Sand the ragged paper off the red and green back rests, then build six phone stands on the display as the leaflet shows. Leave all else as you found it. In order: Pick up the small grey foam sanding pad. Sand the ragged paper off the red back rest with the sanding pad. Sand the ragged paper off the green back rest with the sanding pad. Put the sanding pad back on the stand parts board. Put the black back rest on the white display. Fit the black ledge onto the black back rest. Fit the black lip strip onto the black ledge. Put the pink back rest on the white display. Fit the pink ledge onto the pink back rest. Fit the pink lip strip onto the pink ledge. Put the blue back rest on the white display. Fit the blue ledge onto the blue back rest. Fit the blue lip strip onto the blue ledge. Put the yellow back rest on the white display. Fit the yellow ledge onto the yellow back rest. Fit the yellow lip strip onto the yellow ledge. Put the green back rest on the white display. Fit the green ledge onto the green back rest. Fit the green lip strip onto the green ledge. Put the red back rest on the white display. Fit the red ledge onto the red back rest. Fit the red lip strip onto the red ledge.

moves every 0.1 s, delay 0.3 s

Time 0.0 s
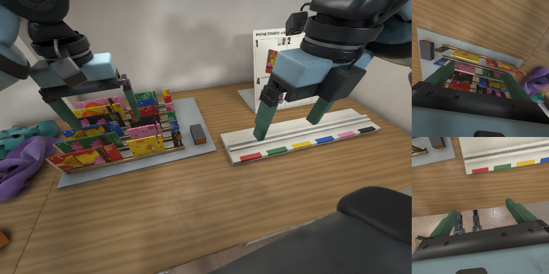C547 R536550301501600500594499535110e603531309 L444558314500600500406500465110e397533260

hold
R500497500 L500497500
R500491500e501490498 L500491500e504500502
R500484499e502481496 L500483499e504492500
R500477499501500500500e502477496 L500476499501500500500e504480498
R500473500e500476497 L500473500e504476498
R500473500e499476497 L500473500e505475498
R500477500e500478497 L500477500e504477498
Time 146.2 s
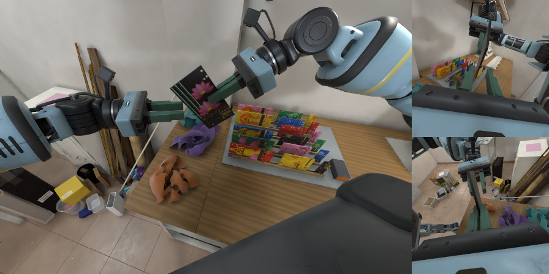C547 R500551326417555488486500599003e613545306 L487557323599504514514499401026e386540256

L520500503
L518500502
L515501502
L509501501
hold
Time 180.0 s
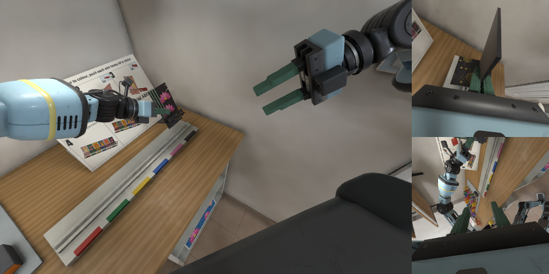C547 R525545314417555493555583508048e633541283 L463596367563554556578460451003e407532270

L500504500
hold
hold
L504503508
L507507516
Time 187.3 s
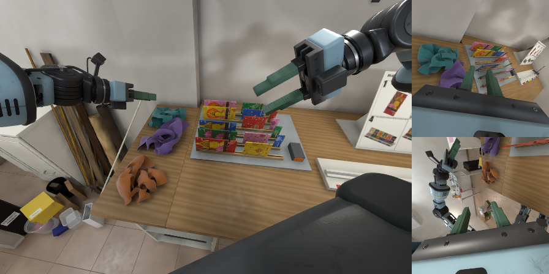C547 R525545314417555492555583508048e630541286 L454572359567549555574460445026e395517258

B505504509
hold
hold
hold
hold
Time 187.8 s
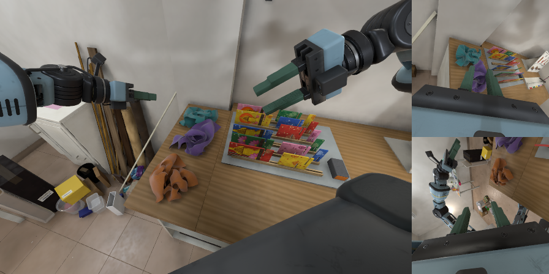C547 R525545314417555493555583508048e634541282 L455572359568549555574460445026e397517259

hold
hold
hold
R503506508502497498478 L505492495503504499500
R506512518504493495500 L510484489507508497500
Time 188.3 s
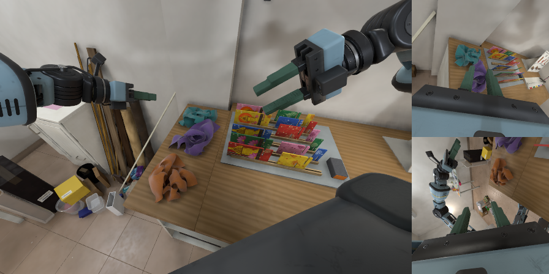C547 R525545314417555493555583508048e633541283 L454572359567549555574460445026e397517260

R508517526506489492500 L513478484510510496500
R510520530507488491500 L515476480511512496500
R511521532508487490500 L515476478512513496500
R512521532508487490500 L515478478512514495500
R511521533508487490500 L512483480510512495500
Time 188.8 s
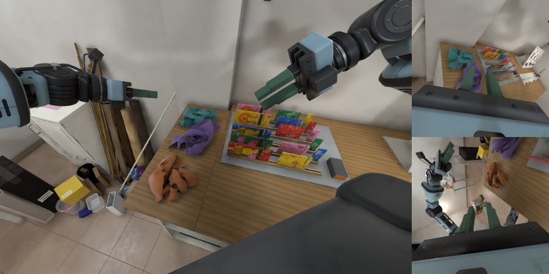C547 R528550323423563487560578521026e628542290 L459564354576540551565464432026e391519256

R511521534508488490500 L509488481509510496500
R511521533508488490500 L508492479510510496500e490512494
R512521533508487490500 L508495477510511495500
R512521533508487490500 L509498474511512495500
R512521534509487490500 L509503473511512495500
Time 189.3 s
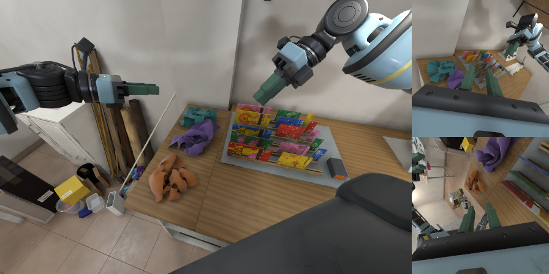C547 R535562341440578481564561547026e617544302 L466555342589524539545476414026e384526252

R512520535509487490500e477497516 L507504476510510496500
R512520534508488490500e477496515 L507505480508509496500
R512520535509488490500e476496515 L513506481508509496500
R512520535509487490500 L521507482508509497500
R512519535509487490500 L525504491
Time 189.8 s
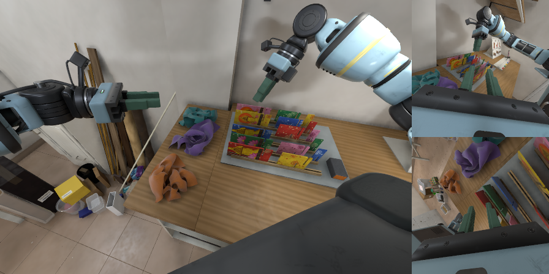C547 R541574360461590480558541570026e604544311 L470555329597510524525492403026e380537249

R512519536509487490500 L524503498501502499500e510502511
R512519536509487490500 L515502501
R511519536509488490500
R510516531509488490500
R508513525509488490500
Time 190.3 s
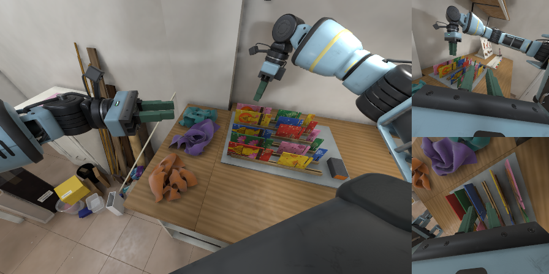C547 R548584379482598488544519588026e589543318 L482557323599505514514499401026e383541253

R507516522507491493500
R506521520505494496500
R504523514
R502521508
R501513503
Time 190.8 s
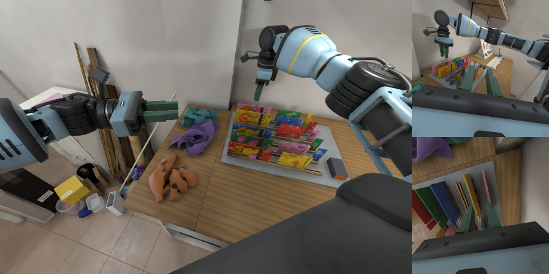C547 R553594394499600498526502596026e576544322 L482557323599504515515499401026e383541253

R500504502
hold
hold
R500507501
R501515502500500499500
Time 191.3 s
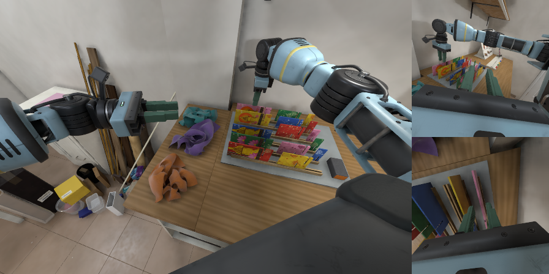C547 R554601397500600500525500597026e572547322 L482557323599505515515499401026e383541253

R500519501
R499518501
R500517500
R500514500
R500508500
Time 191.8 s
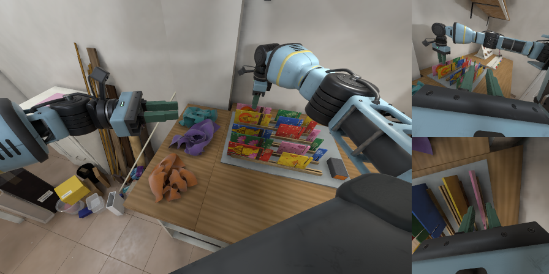C547 R554608397501600500525500597026e570550322 L482557323599504515515499401026e383541253

hold
hold
R500500500500500500474
hold
hold
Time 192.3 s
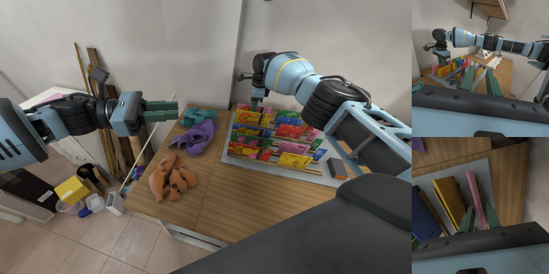C547 R554613398501600500525500597026e569552322 L482557323599504515515499401026e383541253

hold
hold
hold
R501489501501500500500
R501478502
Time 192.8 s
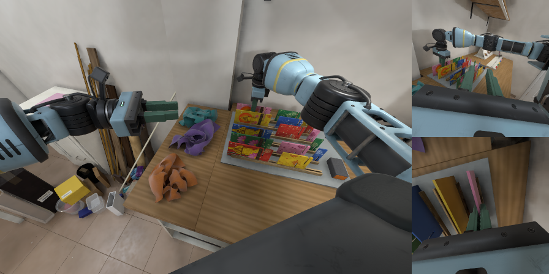C547 R554613397500600500525500597003e569552322 L482557323599504515515499401026e383541253

R501467502
R501460501e504477500
R499454497
R496452493500500501500
R491459487500499504500
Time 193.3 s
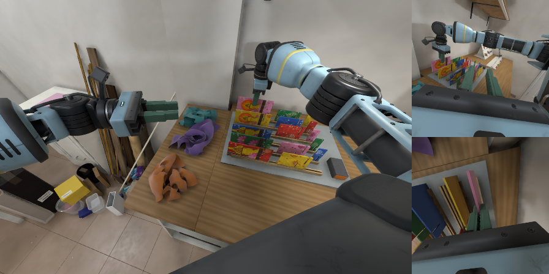C547 R554600398500600501525499597003e571546322 L482557323599504515515499401026e383541253

R487467481500497508500
R482475474500495512500
R477479469500494516500
R474481464500494517500e537504487
R472480461500494517500e534503486
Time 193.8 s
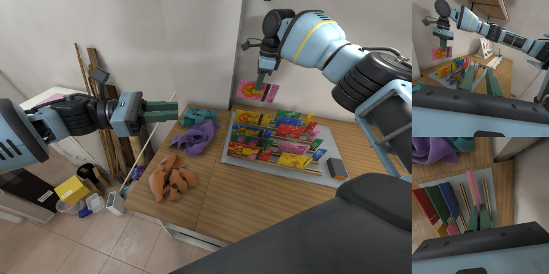C547 R548579389489599502521500598003e585539320 L482557324599504514515499401026e383541253

R471479459500493517500
R471479459500493518500
R471479460500493518500
R471479459500493518500
R472479459500494518500
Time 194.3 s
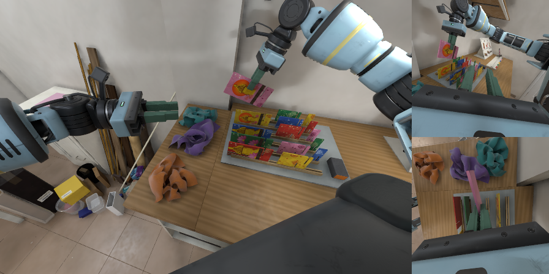C547 R533567368459591500509504600003e602541312 L482557323599504514515499401026e383541253

R472478460500494518500e517504488
R471477459500493518500e512503491
R472478460500493517500e509504493
R474481464500493517500e509506493
R477483469500494517500
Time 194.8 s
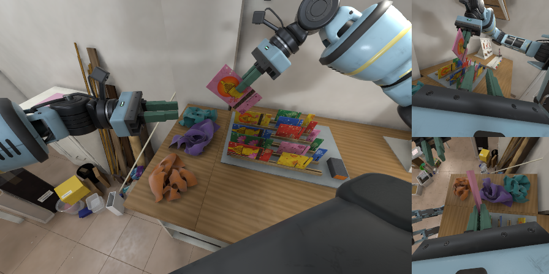C547 R518555345432573495495503600003e612544306 L482557324599504515515499401026e383541253

R478490475500496512500
R477497481500498507500
R477504488
R480508494
R489507497
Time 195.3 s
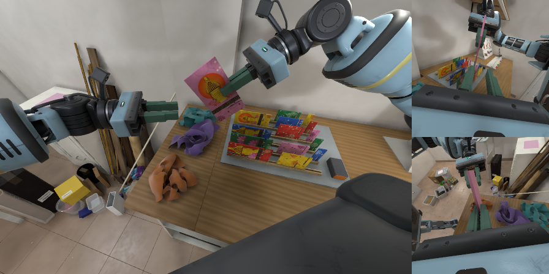C547 R504549329418555488486500599003e613547305 L482557324599505514515499401026e383541253

R497503499
R500500500
hold
L501500500
L508500502500500501500
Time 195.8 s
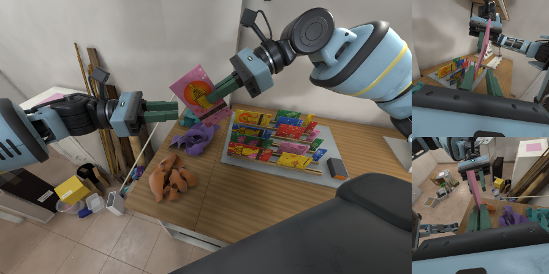C547 R499551327417555488486500599003e611549307 L482557324599505515515499401026e383541253

L515501504
L519501505
L520501504
L520501503
L520501503
L518501503
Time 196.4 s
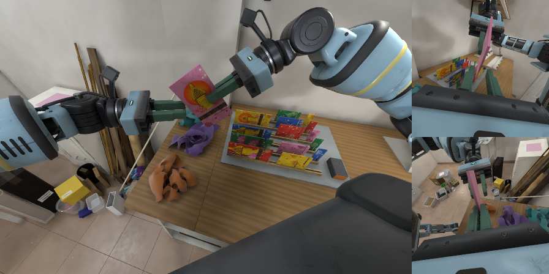C547 R499551327417555488486500599003e610549307 L489558325599505514514499401026e388542258

L515501502
L509501501
hold
hold
L500500500500500500474
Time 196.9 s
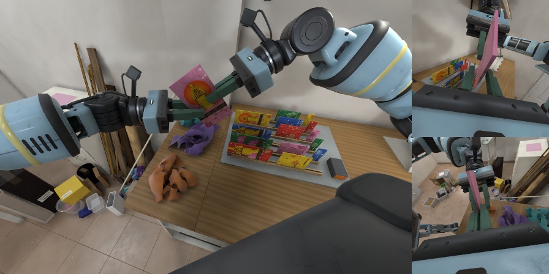C547 R499551327417555488486500599003e610549307 L498558326599505514514499401026e393543262

hold
hold
hold
hold
hold
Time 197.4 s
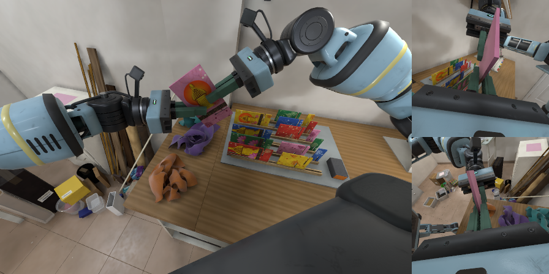C547 R499551327417555488485500599003e611549307 L498558327599505515515499401004e393543262

R500500500500500500523
hold
hold
hold
R502499501
R512493502
